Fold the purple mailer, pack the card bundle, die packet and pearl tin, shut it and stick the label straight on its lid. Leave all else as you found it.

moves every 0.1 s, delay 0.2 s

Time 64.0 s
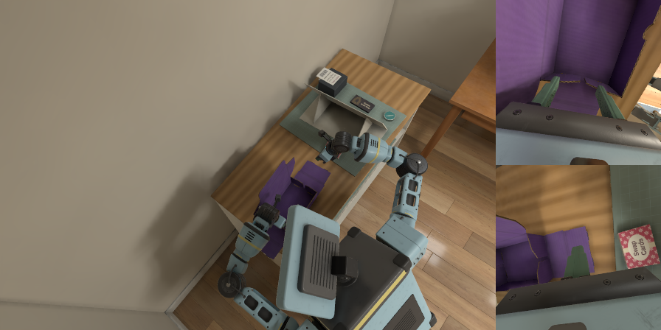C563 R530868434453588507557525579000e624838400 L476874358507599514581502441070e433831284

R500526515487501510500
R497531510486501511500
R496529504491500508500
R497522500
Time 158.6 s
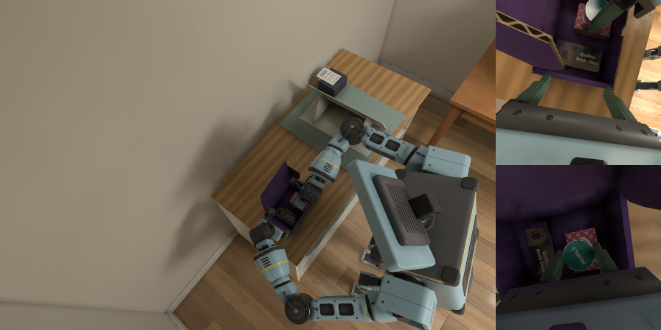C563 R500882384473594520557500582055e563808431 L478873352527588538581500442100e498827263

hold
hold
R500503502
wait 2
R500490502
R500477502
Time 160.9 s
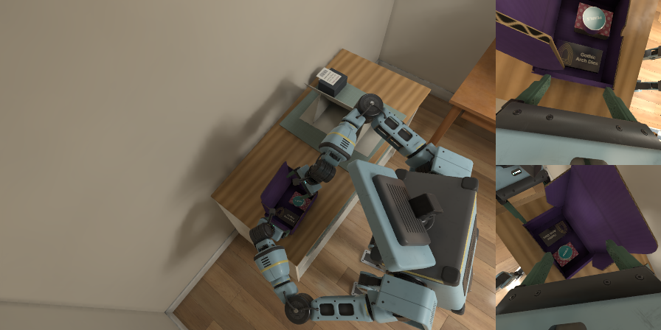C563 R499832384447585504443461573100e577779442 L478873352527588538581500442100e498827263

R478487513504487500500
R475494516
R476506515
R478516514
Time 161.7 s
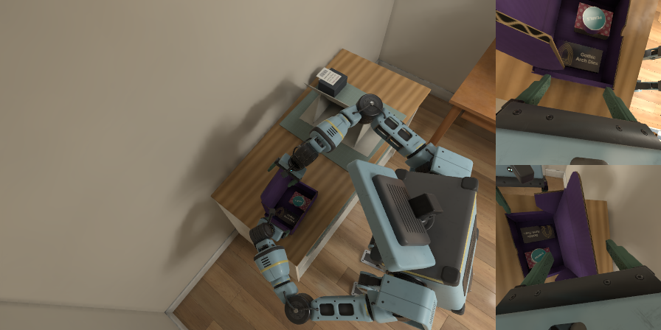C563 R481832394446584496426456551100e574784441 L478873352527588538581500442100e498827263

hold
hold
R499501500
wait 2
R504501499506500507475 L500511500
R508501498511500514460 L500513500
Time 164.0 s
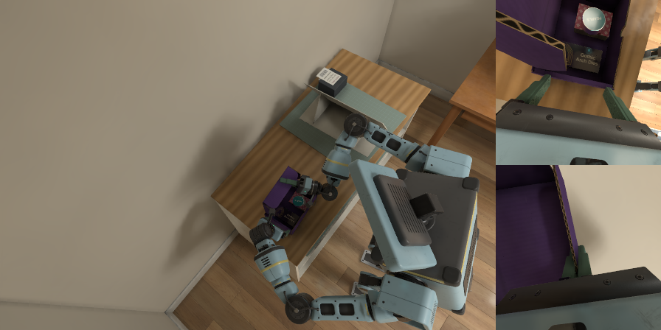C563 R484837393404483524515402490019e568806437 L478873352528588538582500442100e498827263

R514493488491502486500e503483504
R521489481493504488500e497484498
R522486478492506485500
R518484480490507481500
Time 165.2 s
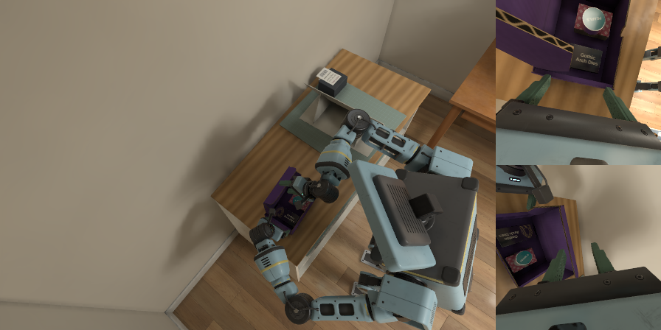C563 R485818378436568536442427536048e559786424 L478873352528588538582500442100e498827263

R473511508493505487500
hold
R496503501
hold
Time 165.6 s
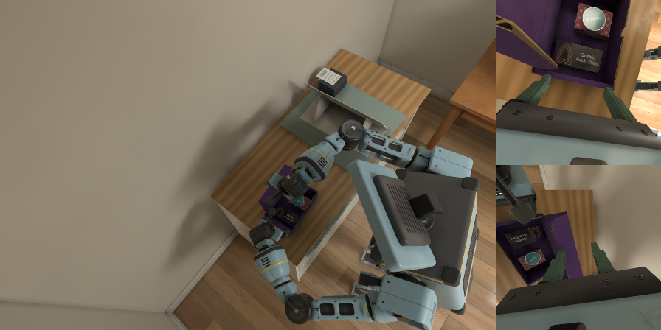C563 R474822380454583532432444547048e554788415 L478873352528588538582500442100e498827263

hold
hold
hold
hold
hold
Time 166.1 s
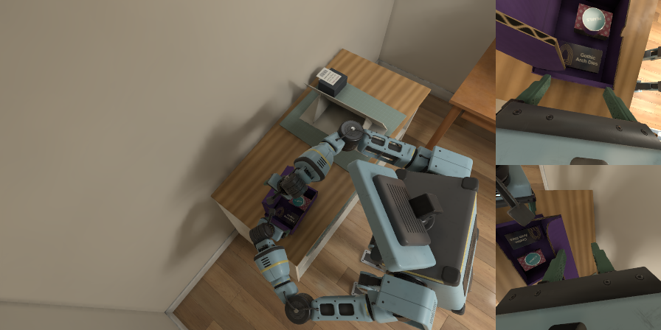C563 R474822380453582533433443547048e554788416 L478873352528588538582500442100e498827263

R497502502
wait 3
R498505502
R499510502
R510515493500501499500
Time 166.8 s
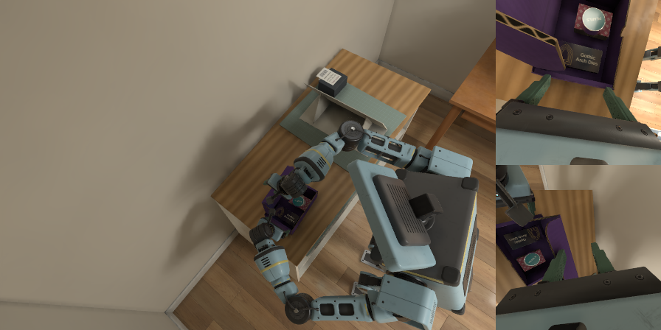C563 R474822380453582533433443547048e554788416 L478873352528588538582500442100e498827263

R523519482
R529525477
R529532477
R524536482e500516503
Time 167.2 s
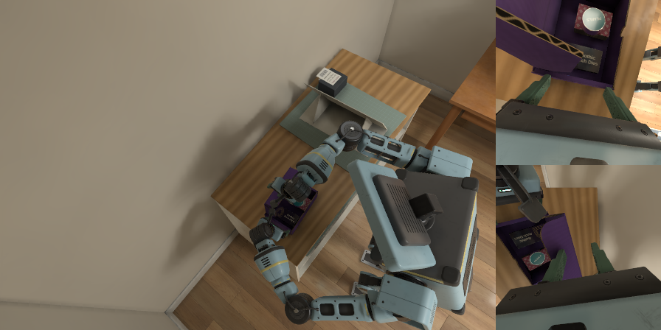C563 R483830374453582533433443547048e555792418 L478873352528588538582500442100e498827263

R517536487e500514502
R512536491
R509535493
R506534496
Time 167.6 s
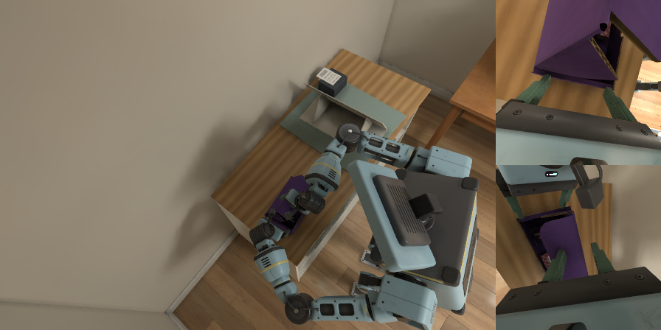C563 R492845368453582533433443547048e554799418 L478873352528588538582500442100e498827263

R503533499500500500496
R501529500
R502525499500500500493
R502522499
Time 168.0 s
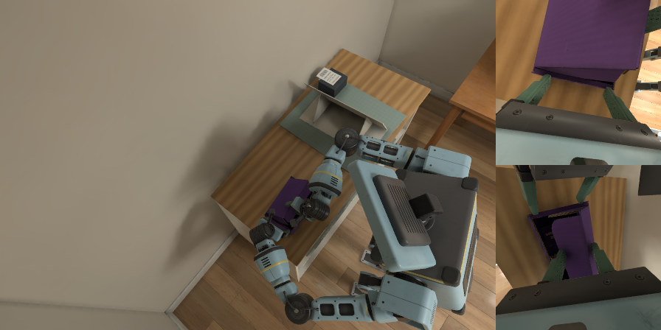C563 R495857366453582533433443547046e554806417 L478873352527588538582500442100e498827263

R501519499
R500516500
R501514499
R506508495e499501497
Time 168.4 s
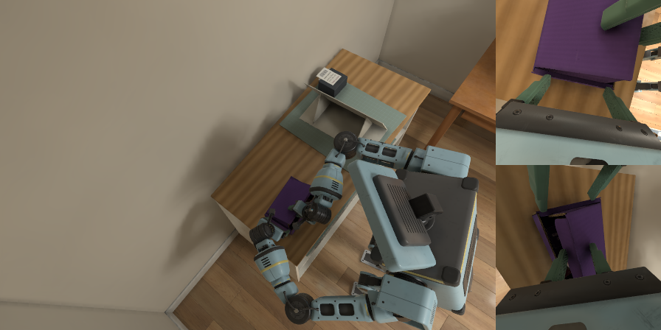C563 R497864365453582533433443547042e554811417 L478873352527588538582500442100e498827263

R511503491e498498496
R510504492
R507509495500500499512
R504515496
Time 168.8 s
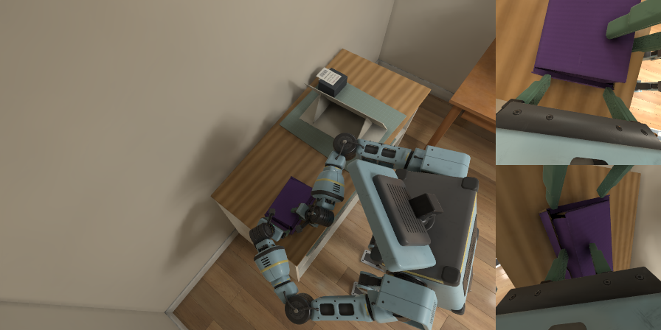C563 R500866362453582533433443547040e554811416 L478873352528588538582500442100e498827263

R502520497500500499517
R500522500
R497519502
R497514502
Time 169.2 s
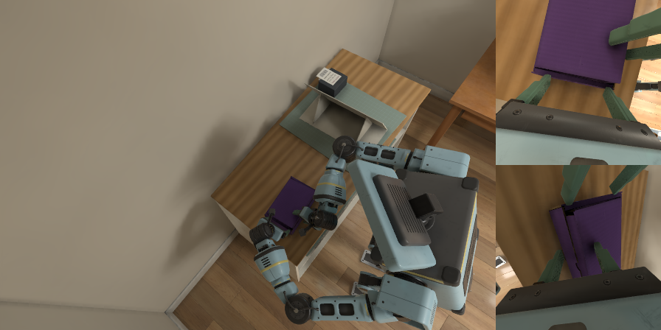C563 R502874361453582533433443547058e554815414 L478873352528588538582500442100e498827263

R498507502
R499496501
R499487501
R498487501
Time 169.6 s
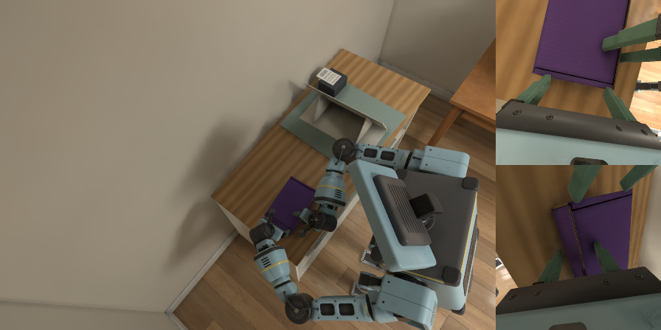C563 R502876361453582533433443547058e554817414 L478873352528588538582500442100e498827263

hold
hold
hold
R499478502498501500482e500486505 L500499499
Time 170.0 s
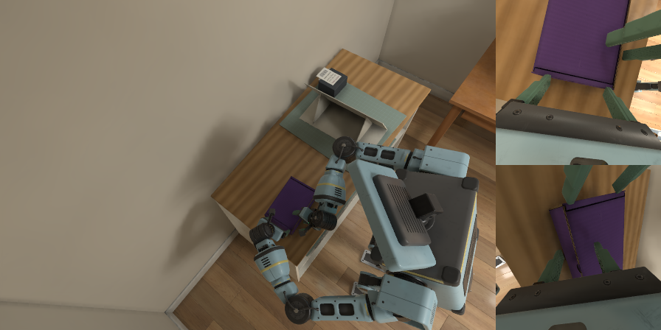C563 R502872361454582533433443547058e554815414 L478873352528588538582500442100e498827263

R499455503495502499500e502475511 L500484498
R501447507490505497500e507475517 L503469495
R504448510486507496500e511480521 L505463490
R505450512484508496500e513483522 L507465488
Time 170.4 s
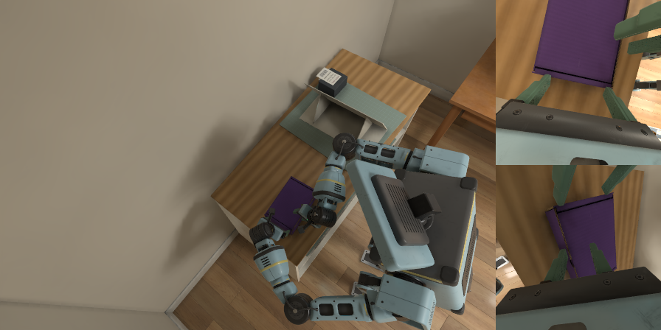C563 R502857363457586528433449554040e555807419 L478866351527589537581500442100e497823261

R505451513484508496500e514485521 L506466488
R505450514484508497500e514485519 L506465488
R505451514484508496500e514485517 L506468489
R505451515483508496500 L504481493
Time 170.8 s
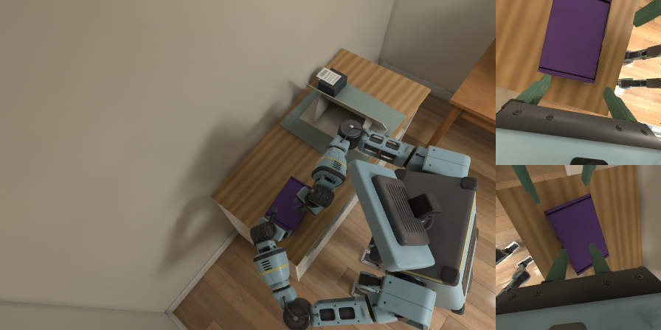C563 R504834368465593510438469572040e560800428 L481851346526589537582500442100e496817256

R505451514484507496500 L501494498
R504452514484508496500
R504452514484508496500e514476511
R505451514484508496500e515473510
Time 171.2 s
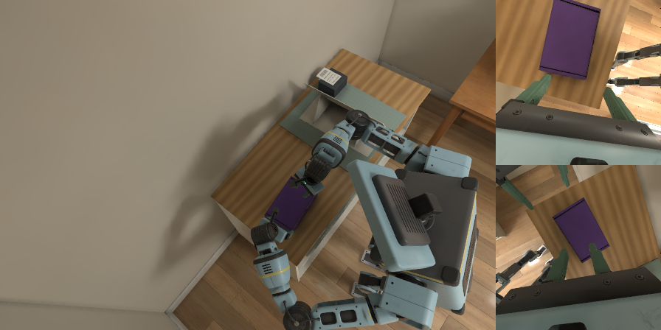C563 R506811375472596490446493584040e565793434 L482845344526589537582500442100e496814254

R505453513485507497500e511481506
R503471508491504498500
L500502500
R499502500
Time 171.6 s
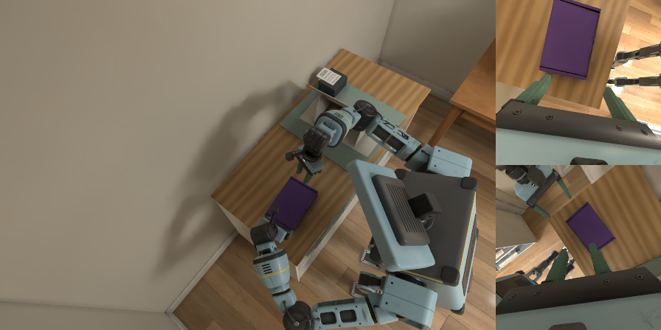C563 R508793380476593473454513588040e570784437 L483845344526589537581500442100e496814254

R500501500500500500500
R500501500
R500501500 B499499501
B498496502
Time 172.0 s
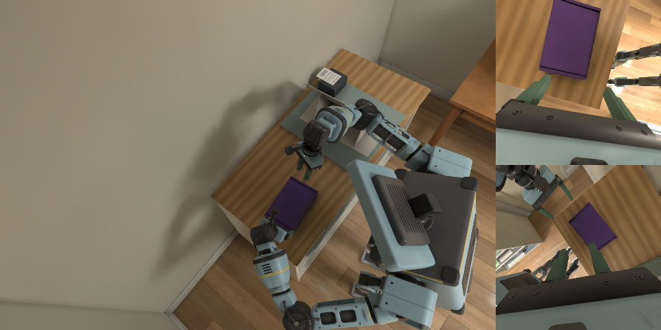C563 R508793380476593473454514588040e570785437 L482845344526589537581500442100e496814254

B497494503
B496491504
B495488506
B494486507
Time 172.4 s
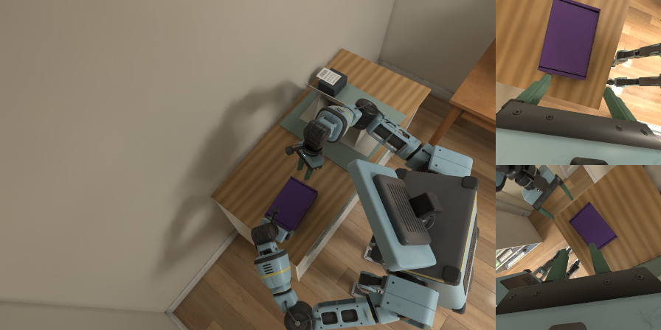C563 R509793381476593473454514588040e571785438 L484845345526589537582500443100e498814255

B493484508
B492481510
B491478511
B490477512
